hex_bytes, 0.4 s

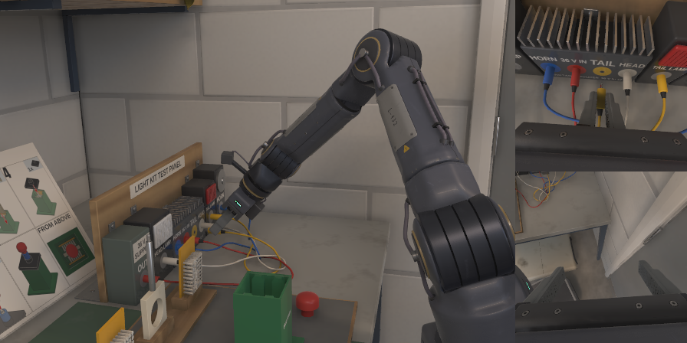R 570 153 1039, -50 78 38, 47 -13 87, 110. L -99 441 1134, -64 75 19, 29 1 96, 12. Base. Camera 1318, -1 27 96, 100 2 0

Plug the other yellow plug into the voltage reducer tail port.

80580180480080080000081B7FB87E800800800FEF800800800
